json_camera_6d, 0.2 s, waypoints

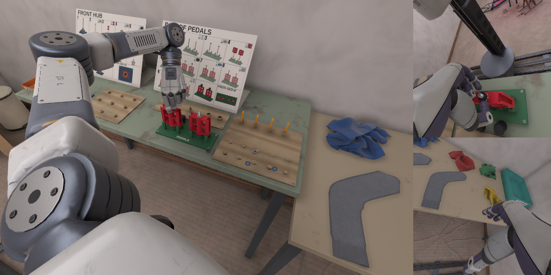R 574 304 96, 0 70 72, 74 -49 47, 96, tips 15 -12 123, 21 106 124, 4 106 125, -13 107 122, -28 104 102. L -122 -102 700, 0 70 72, -8 -72 69, 13, tips 18 -27 106, 17 -67 107, 7 -44 74, -10 -41 65, -21 -39 58. Base. Head 47 46. Camera 535, 0 -70 -72
{"right": {"position": [0.574, 0.304, 0.096], "rotation": [-0.677, -0.528, 0.513, 0.736, -0.485, 0.472], "gripper": 0.096, "thumb": [0.015, -0.012, 0.123], "index": [0.021, 0.106, 0.124], "middle": [0.004, 0.106, 0.125], "ring": [-0.013, 0.107, 0.122], "little": [-0.028, 0.104, 0.102]}, "left": {"position": [-0.122, -0.102, 0.700], "rotation": [-0.997, 0.055, -0.060, -0.081, -0.717, 0.693], "gripper": 0.013, "thumb": [0.018, -0.027, 0.106], "index": [0.017, -0.067, 0.107], "middle": [0.007, -0.044, 0.074], "ring": [-0.010, -0.041, 0.065], "little": [-0.021, -0.039, 0.058]}, "base": [0.000, 0.000, 0.000], "head": [0.828, 0.800]}

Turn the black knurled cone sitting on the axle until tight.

{"right": {"position": [0.574, 0.304, 0.096], "rotation": [-0.677, -0.528, 0.513, 0.736, -0.486, 0.471], "gripper": 0.096, "thumb": [0.015, -0.012, 0.123], "index": [0.021, 0.106, 0.124], "middle": [0.004, 0.106, 0.125], "ring": [-0.013, 0.107, 0.122], "little": [-0.028, 0.104, 0.102]}, "left": {"position": [-0.122, -0.103, 0.701], "rotation": [-0.856, 0.373, -0.358, -0.517, -0.614, 0.596], "gripper": 0.013, "thumb": [0.018, -0.027, 0.106], "index": [0.017, -0.067, 0.107], "middle": [0.007, -0.044, 0.074], "ring": [-0.010, -0.040, 0.066], "little": [-0.021, -0.039, 0.060]}, "base": [0.000, 0.000, 0.000], "head": [0.827, 0.800]}
